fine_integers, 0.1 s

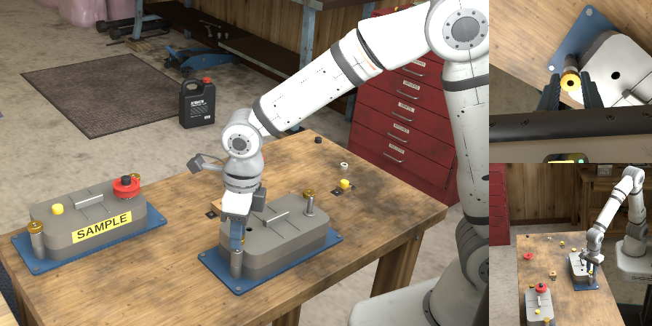R 325 355 102, 0 0 -100, 82 -58 1, 27. Base. Camera -397 703 746, 77 -37 -51, -40 -91 6
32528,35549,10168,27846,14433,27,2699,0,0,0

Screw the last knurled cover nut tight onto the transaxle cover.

32532,35556,9749,27844,14433,24,2213,-4,1,-1
